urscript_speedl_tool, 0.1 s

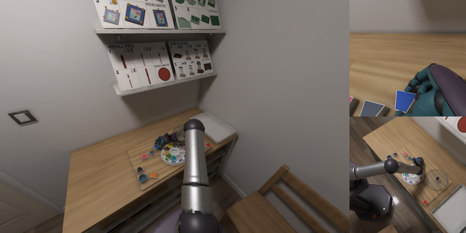R -153 796 659, -58 73 -36, -52 0 85, 22, tips 15 20 124, 15 71 126, 6 43 74, -10 40 66, -21 39 59. Base. Camera 830, 0 59 81, 100 0 0

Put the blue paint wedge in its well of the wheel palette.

speedl(in_tool([0.061, 0.001, -0.065, 0.00, 0.00, 0.00]), a=5)
rq_move(239)
set_thumb([0.000, 0.022, -0.010])
set_index([0.001, -0.024, -0.011])
set_middle([0.000, 0.000, 0.000])
set_ring([0.000, 0.000, 0.000])
set_little([0.000, 0.000, 0.000])
set_base([0.000, 0.000, 0.00])
